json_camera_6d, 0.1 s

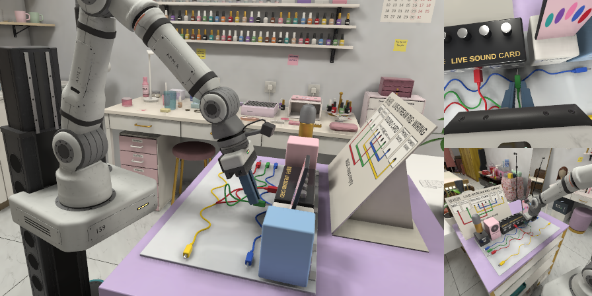R 73 112 765, 35 92 19, -30 30 -91, 11. Camera 412, 3 -95 -32
{"arm": {"position": [0.073, 0.112, 0.765], "rotation": [0.889, -0.259, -0.377, -0.298, 0.297, -0.907], "gripper": 0.011}}

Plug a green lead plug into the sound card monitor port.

{"arm": {"position": [0.076, 0.114, 0.766], "rotation": [0.894, -0.264, -0.362, -0.281, 0.299, -0.912], "gripper": 0.000}}
